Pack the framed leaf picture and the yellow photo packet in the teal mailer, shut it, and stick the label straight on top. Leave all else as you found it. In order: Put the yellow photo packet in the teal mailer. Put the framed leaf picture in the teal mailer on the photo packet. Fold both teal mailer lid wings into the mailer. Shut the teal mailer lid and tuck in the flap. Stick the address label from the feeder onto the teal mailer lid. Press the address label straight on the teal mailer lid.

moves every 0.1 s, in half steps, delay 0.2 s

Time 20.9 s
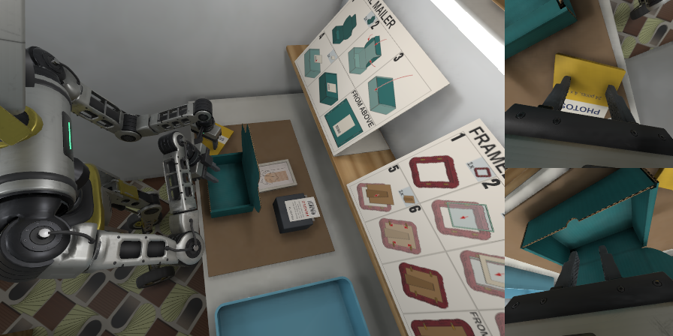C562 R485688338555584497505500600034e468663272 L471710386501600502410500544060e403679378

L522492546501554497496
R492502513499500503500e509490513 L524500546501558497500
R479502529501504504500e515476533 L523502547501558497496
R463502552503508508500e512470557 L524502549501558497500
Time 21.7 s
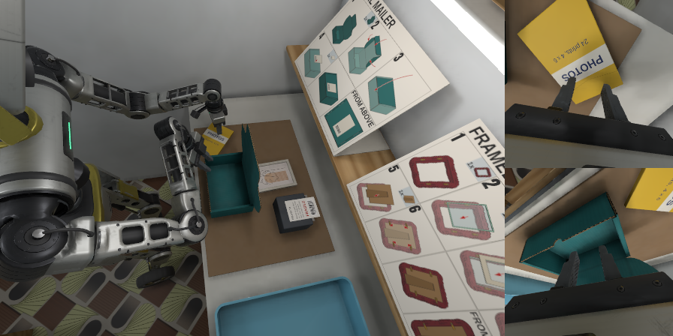C562 R476689351549587495511499599034e470657284 L481706405505600500470502595044e408670397

R452538564507526529500e468492553 L524502546501558497496
R470552542509530535500e481500525 L522502546501556497500
R488558518511530534500e486516497 L520502544502554496500
R497552502509526528500e490522485 L518500536502546496500
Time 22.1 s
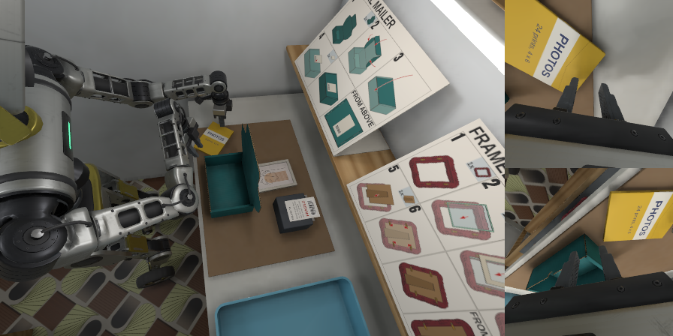C562 R464695367532595492527499596034e463655301 L486706415507600498513501599036e412664405

R501540497507520522500 L514500527502534499500
R502524499505510514500 L508500516500520500500
hold
hold
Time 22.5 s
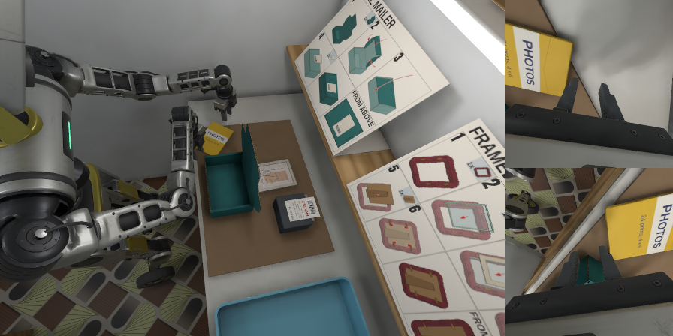C562 R463705368511599495544500590034e460659299 L490707423508600496544500590036e416657409

R500500500500500500500
hold
L498502501
hold
L499502498
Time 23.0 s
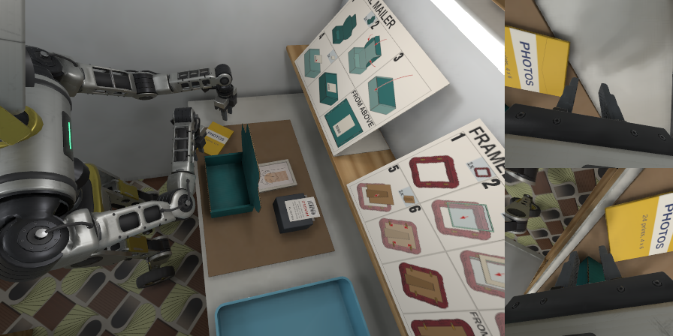C562 R464705368511599495544500590034e460659299 L490706423508600496544500590036e416657409

hold
hold
R500504500 L500502500
R499522503500502500500 L499516496500502500500
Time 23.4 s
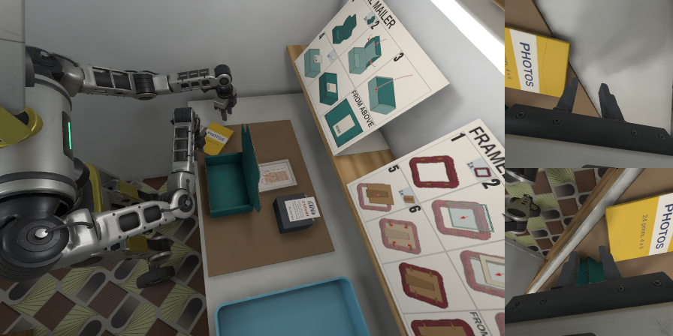C562 R464705368511599495544500590034e460659299 L490707423508600496544500590036e415657409

R499540506 L498532489500504500500
R500540510 L496534483
R505528514 L495524482502502499500
R506514515500502500500 L493514483
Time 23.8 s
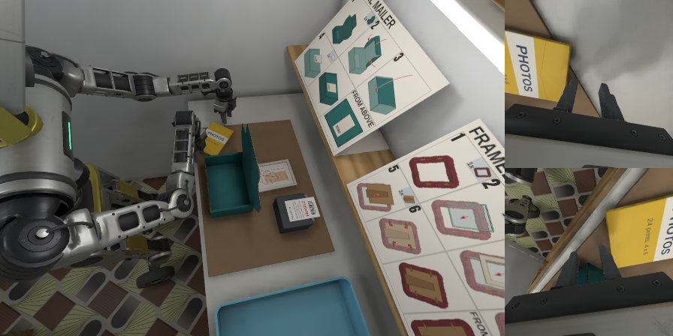C562 R464711369510599494545500589034e458660300 L490711421508600496545500589036e415658408

R507506514 L493504486
R507500517 L492502484
R508498519 L491500480
R505480518 L489484481
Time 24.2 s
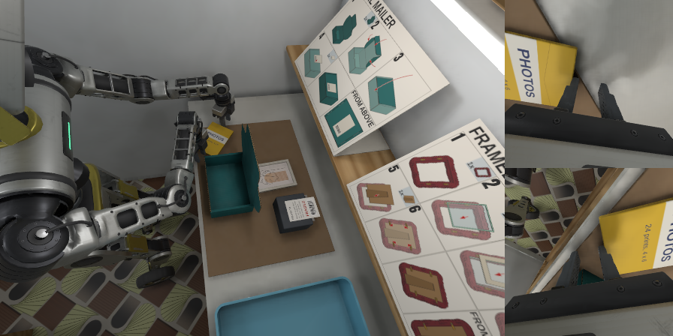C562 R464714371510599493546501589032e457659303 L488713419509600498545498589034e413661407

R504458517 L488464482
R502432518507498495500 L488444482
R505420514507496495500e529468504 L489434481492500503500
R515422504508492497500e549456493 L492434474492494503500
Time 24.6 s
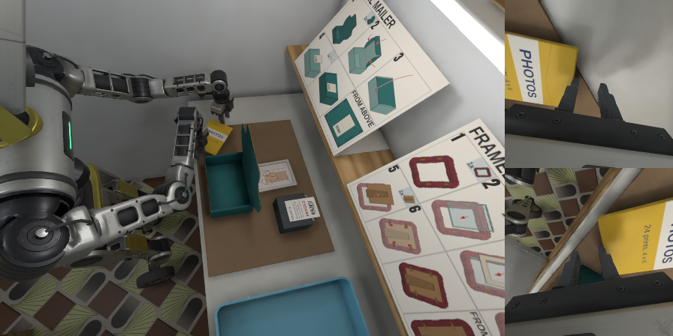C562 R464707372509599491546503589031e457657305 L487705419510600500545496589033e411661409

R527432489508486497500e558458475 L493442461493488505500
R541450460507476500500e559474448 L494460438493480505500
R552468438507468500500e558490422 L493480418492472503500
R555482428508468497500 L494492405492470503500
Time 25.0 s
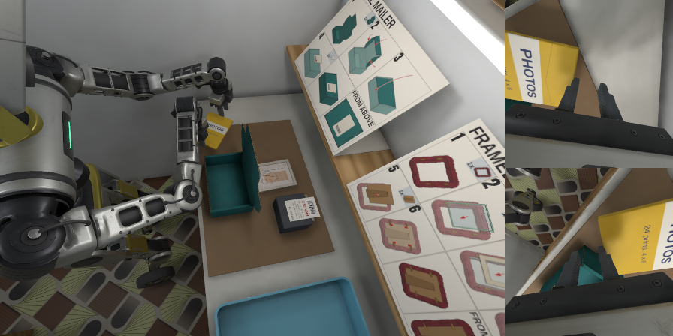C562 R467694368510599492538503592031e465650302 L486693416510600500537496593033e412659410

R548490429508470497500 L494500402492474503500
R545492428507472500500 L495502400492476503500
R544494429507472500500 L497502396491476501500
R545494431507472500500 L501502395493478500500
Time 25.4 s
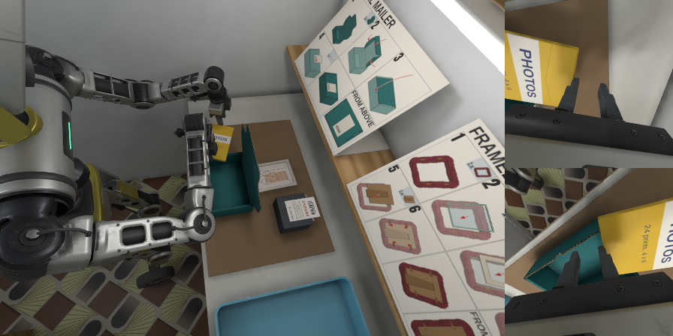C562 R477692349512599495517503599031e476650284 L485691401509600502515496599033e413663404

R546494432507472500500 L504502396493478500500
R548494436507474500500e512480412 L511502396493480500500
R548496439507476500500e507476418 L514502396493480500500
R543498446507478500500 L515502405493484500500
